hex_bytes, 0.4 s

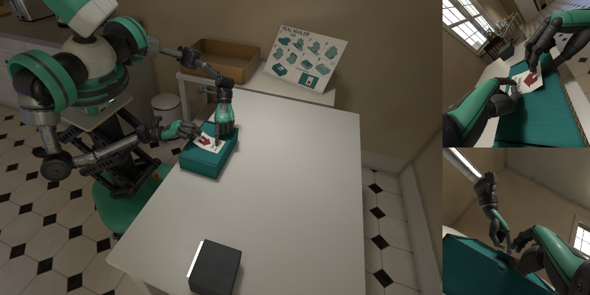R -95 624 728, 89 44 -9, 43 -89 -12, 16, tips 15 32 124, 24 63 125, 6 62 125, -10 40 66, -21 39 60. L 1 654 758, 0 99 -16, 2 16 99, 0, tips 33 -78 95, 29 -110 121, 5 -40 64, -10 -38 59, -22 -38 54. Base. Camera 1476, 0 69 72, 100 -1 0

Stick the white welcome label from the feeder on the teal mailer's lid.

81F7C1785800800800D43800800800800800800800800800800800800800800800800800800800800800FFF800800800800800800800800800800800800800800800800800800
